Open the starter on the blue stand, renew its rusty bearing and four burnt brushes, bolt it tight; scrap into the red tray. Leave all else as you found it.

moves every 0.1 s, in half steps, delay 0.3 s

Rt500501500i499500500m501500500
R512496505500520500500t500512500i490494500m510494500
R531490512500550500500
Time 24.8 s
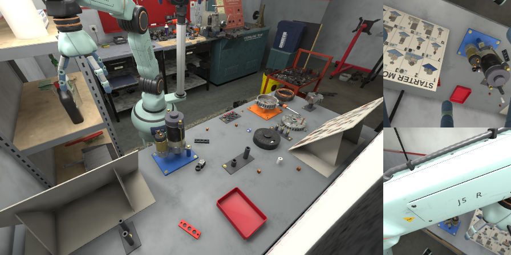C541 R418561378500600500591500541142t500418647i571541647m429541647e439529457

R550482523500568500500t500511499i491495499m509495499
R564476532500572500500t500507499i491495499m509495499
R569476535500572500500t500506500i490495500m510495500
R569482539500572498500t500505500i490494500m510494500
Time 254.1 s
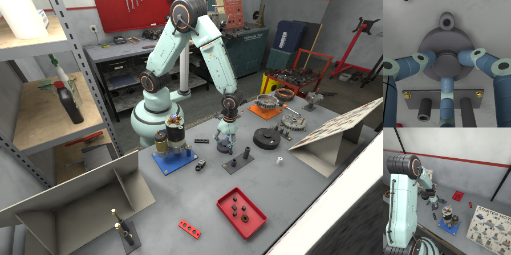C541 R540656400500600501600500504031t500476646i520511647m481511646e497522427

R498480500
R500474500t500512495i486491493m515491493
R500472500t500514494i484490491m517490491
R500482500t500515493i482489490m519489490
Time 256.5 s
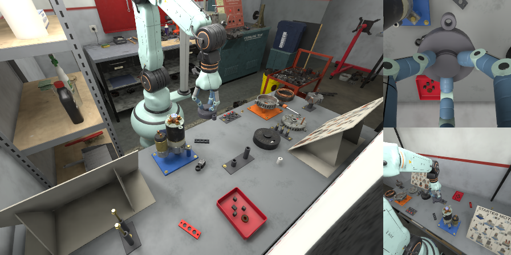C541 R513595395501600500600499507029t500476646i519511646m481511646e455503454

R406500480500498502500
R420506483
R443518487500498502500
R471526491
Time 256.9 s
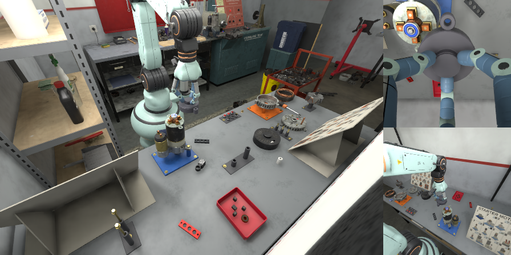C541 R493587392501600500600499508029t500476646i520511646m482511646e449503464

R491520496
hold
hold
hold
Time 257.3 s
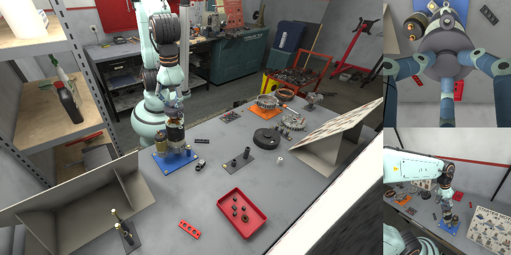C541 R480590389501600500600499509029t500476646i520511646m482511646e450503467

R500510500
R500522500
R500528500i482488489m517488490
R500528500500502500500
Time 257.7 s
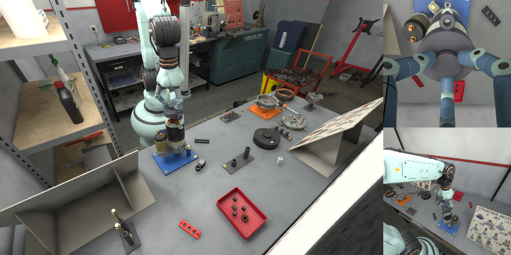C541 R480591389500600500600500509029t500476646i520511646m482511646e450503467

R500524502
R500518500
R500516500
R500514500
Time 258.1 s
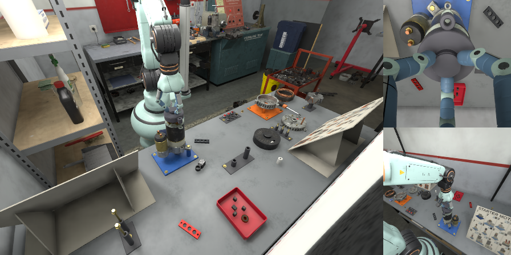C541 R480596389500600500600500509029t500476646i520511646m481511646e451503465

R500510500
R500508500
hold
R500502500
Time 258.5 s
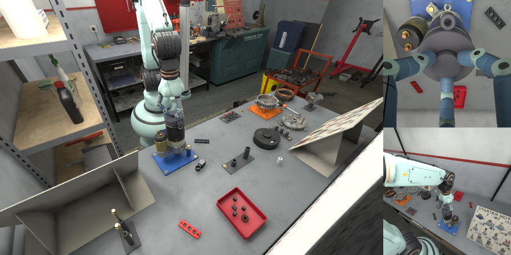C541 R480600389500600500600500509029t500476646i520511646m481511646e452503463

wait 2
Rt500513495i487490493m513491493
Rt500504498i495497498m505497498
Rt500499500i501500500m499500500
Rt500497500i503501500m497501500
Rt500495500i504502500m496502500
Rt500491500i508505500m491506500
Rt500494500m492505500
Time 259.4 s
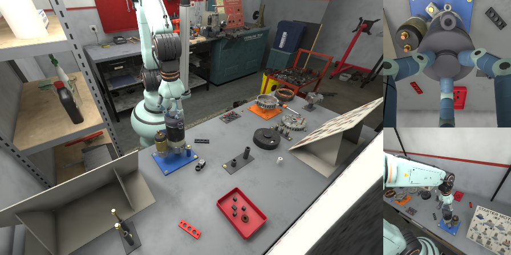C541 R480601389500600500600500509032t500475646i521512646m480511646e452503463

Ri504503500m495504500
Rm498501500
R500492500
R500484500
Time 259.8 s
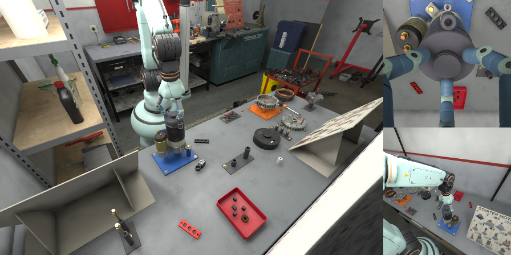C541 R480601389500600500600500509047t500467646i527515646m473515646e452503463

R500476500i500500501
R500472500
R500482500
hold
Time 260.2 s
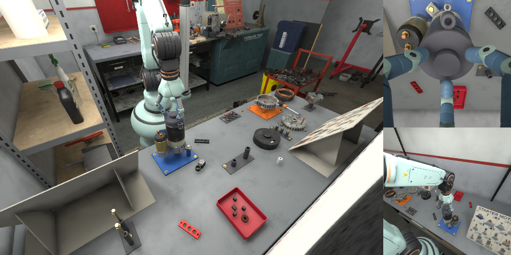C541 R480600389500600500600500509050t500467646i529516646m471516646e451503464

hold
hold
R496484491500518500500t500511500i489494500m510494500
R489468477500538502500
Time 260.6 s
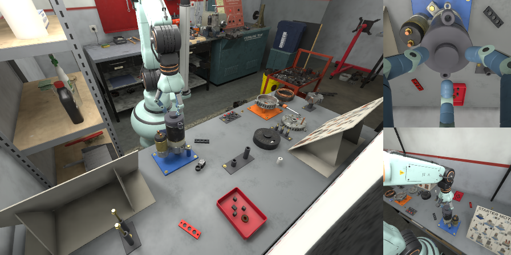C541 R480596389500600500600500509050t500467646i529516647m471516646e451503465

R477474449500546502500t500512500i489494499m510494500
R467488422500546500500t500502499i496498498m503499499
R460498407500546500500t500507497i491494495m509495496
R457500402500546500500t500501499i498499499m502499499
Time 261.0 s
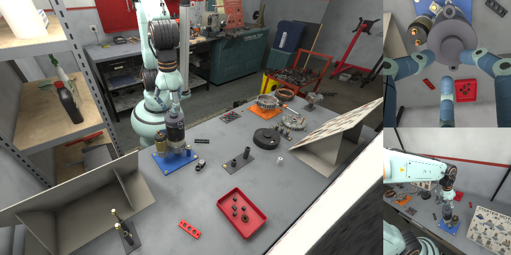C541 R478592385500600500600500490032t500476646i521512647m479512647e451503465

R455502401498546500500t500507498i492495497m509495497
R455502401498546501500t500510496i488493494m513493493
R456502399500546502500t500513494i484491491m516491491
R456504399498546501500t500496503i504502503m496502503
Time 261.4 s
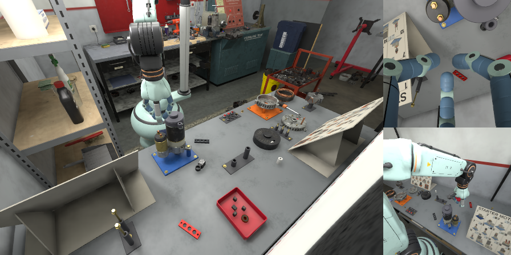C541 R469591365500600501590500456019t500481645i514508644m485509645e456504450

R456504399498544501500t500498502i500501502m500500502
R455502401498544500500t500492504i507505505m493505505
R457502402498546500500t500502499i497499499m503499499
R457506402498546501500t500497502i506504503m494504503
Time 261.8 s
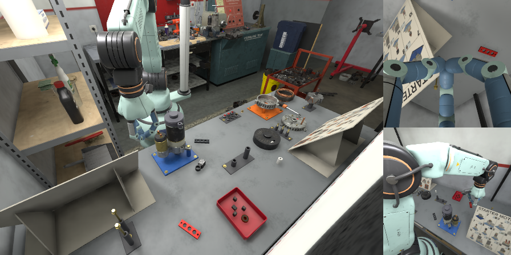C541 R459591343500600501569500428005t500487643i508504642m492504642e457508430

R459522404498546501500
R463538411498544500500t500497502
R465558420500544500500
R469572431498546501500
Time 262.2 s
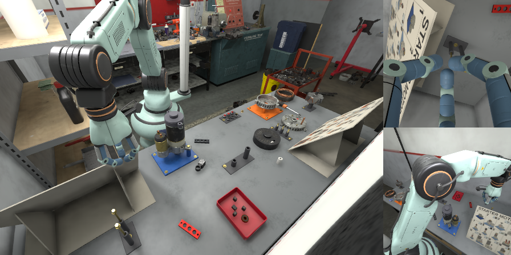C541 R449592322500600500540500408011t500485645i511506644m489506645e454518410

R480578454498546501500
R489576475498546500500
R498560491498544500500
R500544498498542501500
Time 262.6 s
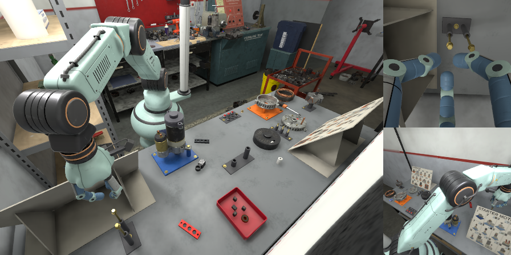C541 R442606305500600501506501400018t500483646i514509646m485509646e450532392

R502524500500526502500
R500508500500508500500
hold
R500500502
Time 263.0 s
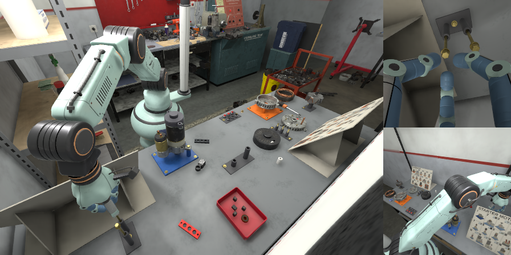C541 R441618303500600500475500403018t500483646i514509646m485509646e449537388

R501500502500500500500
hold
R500502500500498500500
R500516500500480500500
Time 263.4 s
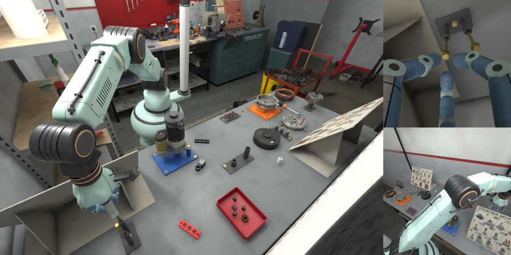C541 R441618303500600500474500404018t500483646i514509646m485509646e449537388

R500530502500464500500
R500530502500456500500
R500522500500458500500
R498510500500474500500
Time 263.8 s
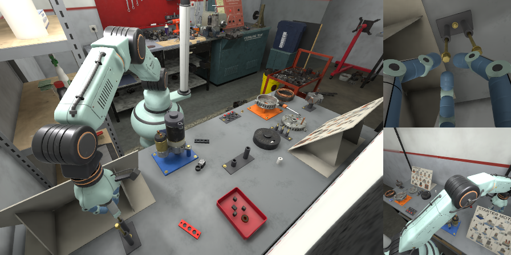C541 R441620304500600500483500401018t500483646i514509646m485509646e449537388

R500502500
hold
R500500500500500500500
hold
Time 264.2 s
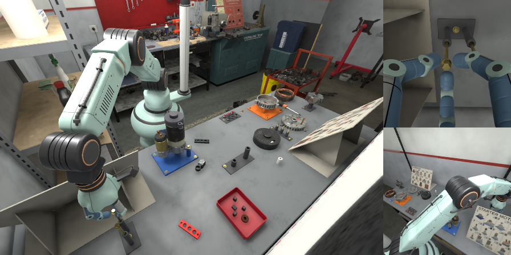C541 R441624304500600500507500400018t500483646i514509646m485509646e449538387

Rt500505500i497498500m504498500
hold
Rt500505500i496498500m504498500
Rt500505500i496498500m504497500
Rt500505500i496498500m504498500
Rt500501500i500499500m500499500
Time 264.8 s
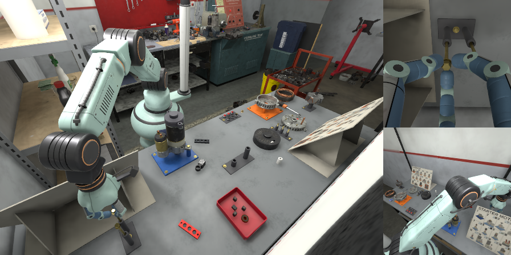C541 R441624304500600500508500400012t500487646i512507646m488507646e449538387

Rt500503498i496497497m504497497
Rt500506496i492494494m509495494
R500500500t500508495i489494493m511494493
R500494500i490494494
R500486500i490495495
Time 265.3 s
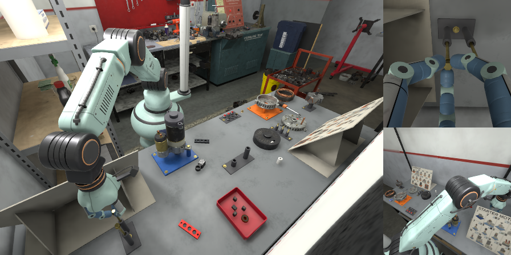C541 R441624304500600500507500400008t500489647i511506647m489506647e449538387

R500476500
R500470500
R500480500
R500494500
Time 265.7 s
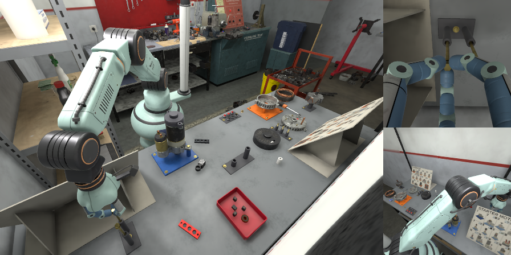C541 R441623304500600500507500400006t500490646i510506646m490506646e449538387

hold
hold
R500474500
R500444500
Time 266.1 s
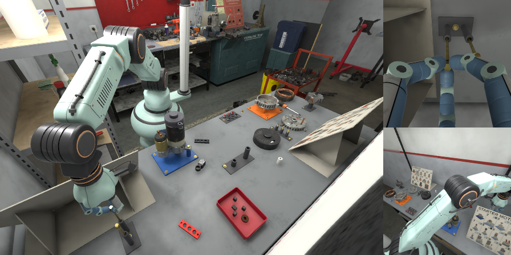C541 R441619304500600500507500400006t500490646i510506646m490506646e449537388

R500424500
R501418502
R515424516
R532432530500494500500
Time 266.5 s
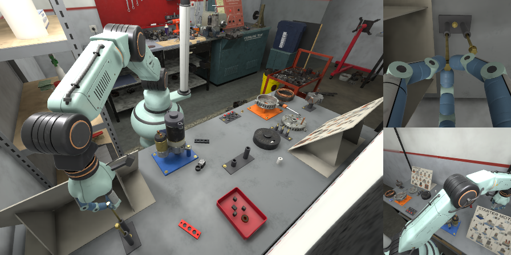C541 R441611304500600500507500400006t500490646i510506646m490506646e449536389

R545444543500468500500
R552454551500440500500
R553458553500428500500
R555458556502424500500
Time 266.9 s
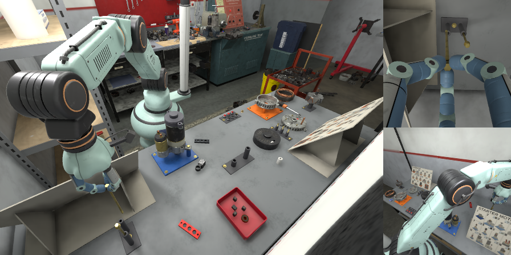C541 R446595308500600500513500401006t500490646i510506646m490506646e451531394

R552460559502424500500
R550462561502426500500
R547460562502426499500
R545460564500426498500
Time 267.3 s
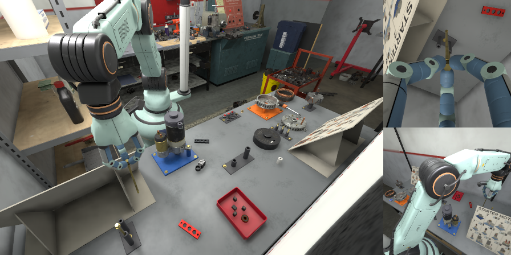C541 R458586320500600500562500422006t500490646i510506646m490506646e456521406

R543462563500426500500
R542460567502426500500
R540460567502426500500
R536460568502426500500
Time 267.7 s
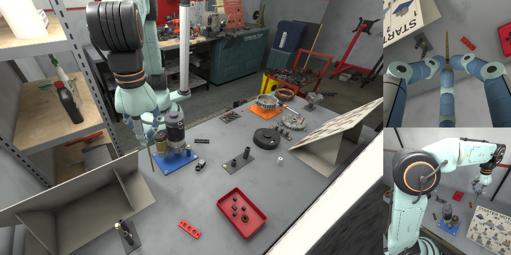C541 R468577334500600499595500468006t500490646i510506646m490506646e459513419

R533460571502424500500
R532462573500424498500
R528466572500426498500
R526468576502426500500
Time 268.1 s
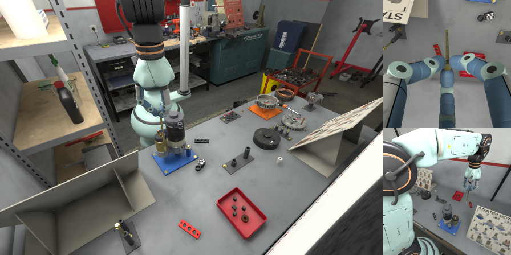C541 R476568349499600500597501524006t500490646i510506646m490506646e460508433

R525476580502426500500
R525486580502426500500
R520496566502426500500
R513506550500426500500
